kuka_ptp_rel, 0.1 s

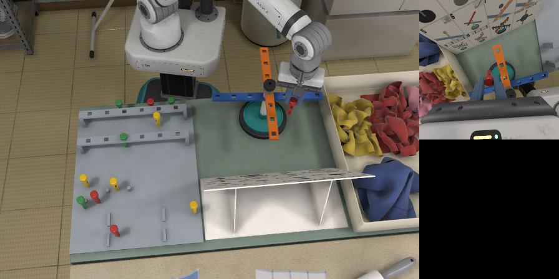R joints -50 30 71 -1 79 54, 455 460 260, 1 0 -100, -7 -100 0, 21. Torso joints 470. Camera 1157 313 1208, -50 -6 -87, -13 99 1

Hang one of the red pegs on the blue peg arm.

PTP_REL {A1 -2.21, A2 0.15, A3 0.41, A4 -0.05, A5 -0.70, A6 0.52}
GRIP(0.0)
